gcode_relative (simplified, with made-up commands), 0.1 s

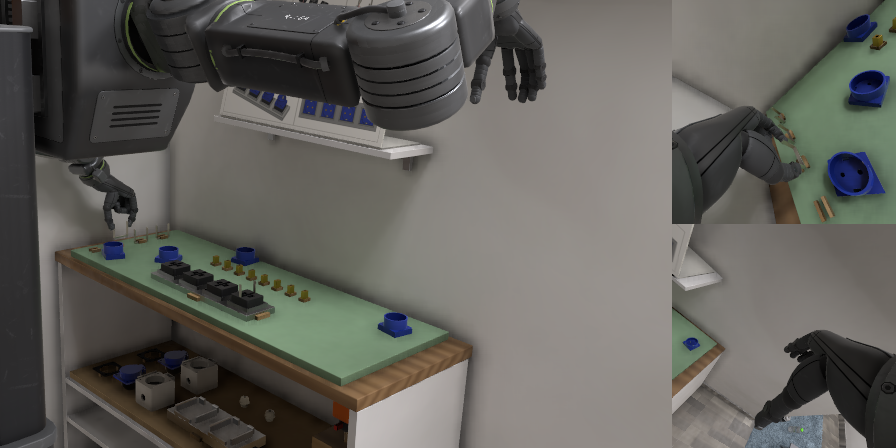R 400 -403 456, 0 0 -100, 100 0 0, 81, tips 13 -10 103, 18 89 104, 3 90 105, -11 90 102, -24 88 86. L 428 517 70, 0 1 -100, -100 -1 0, 18, tips 13 -18 104, 13 -61 105, 5 -37 57, -8 -35 51, -18 -34 46. Base. Camera -501 -945 550, 72 64 -26, 68 -73 6

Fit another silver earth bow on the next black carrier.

T2 G91 G1 X-2.2 Y-21.8 Z5.2 A-0.1 B-0.3 C0.0 S3.6
